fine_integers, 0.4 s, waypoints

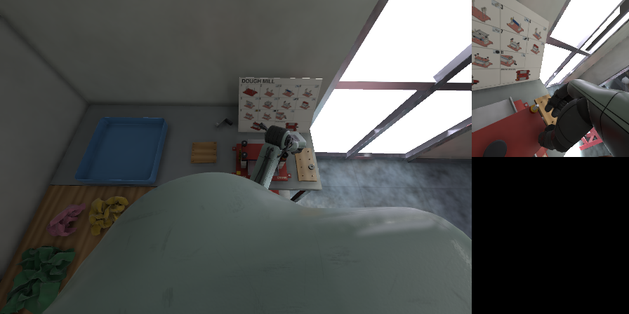R 397 -387 951, 0 0 -100, 16 -99 0, 43, tips 19 22 149, 31 85 150, 8 84 150, -13 49 79. Base. Camera 88 -20 1699, 43 -16 -89, -34 -94 0
39724,-38709,95089,-31292,-2473,47,4323,1853,2188,14894,3132,8458,14952,811,8385,15000,-1338,4868,7943,0,0,0

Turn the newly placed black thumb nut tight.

37621,-41899,95008,-31332,-2466,29,3389,1882,3163,14833,3129,8451,14951,808,8378,15004,-1337,4884,7890,-1,0,-2
